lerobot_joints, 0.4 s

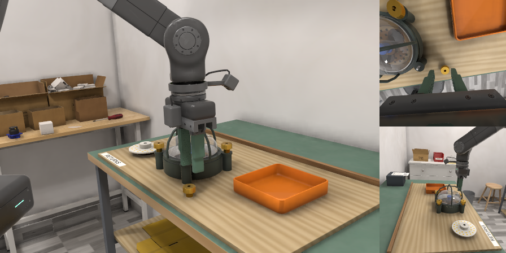R joints -9 40 87 0 53 -24, 560 12 73, 0 0 -100, 55 -84 0, 36. Torso joints 413. Camera 616 -608 298, -9 97 -24, 100 8 -5
{"j1.pos": -8.9, "j2.pos": 40.0, "j3.pos": 87.3, "j4.pos": -0.1, "j5.pos": 52.6, "j6.pos": -24.4, "grip.pos": 33, "t1.pos": 413.4}

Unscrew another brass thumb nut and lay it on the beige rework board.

{"j1.pos": -14.7, "j2.pos": 38.4, "j3.pos": 76.5, "j4.pos": -0.2, "j5.pos": 65.2, "j6.pos": 8.7, "grip.pos": 28, "t1.pos": 413.4}
